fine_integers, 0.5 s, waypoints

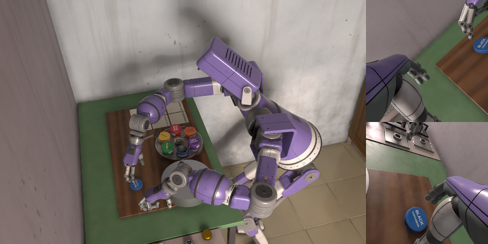R 622 73 80, -2 -2 -100, 57 82 -3, 91, tips 15 -6 125, 24 99 125, 6 100 125, -10 40 66. L 559 301 117, 0 0 -100, -99 17 0, 79, tips 15 1 125, 24 -93 126, 6 -94 126, -10 -40 66. Base. Camera 572 1262 1396, -10 -74 -67, -98 18 -5
62208,7285,8026,-9351,-29864,355,9065,1469,-619,12450,2387,9931,12540,632,9963,12527,-1025,4005,6566,55935,30146,11662,20207,-24016,-30,7912,1462,54,12463,2402,-9318,12554,617,-9397,12574,-1016,-4011,6588,0,0,0

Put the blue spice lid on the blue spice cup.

64036,8944,5335,-9416,-29956,219,9124,1466,-612,12452,2415,9909,12585,636,9944,12528,-1025,4017,6491,55932,30135,11682,20158,-23975,-107,7925,1470,95,12463,2400,-9337,12552,614,-9415,12575,-1015,-4005,6555,-33,-41,-1
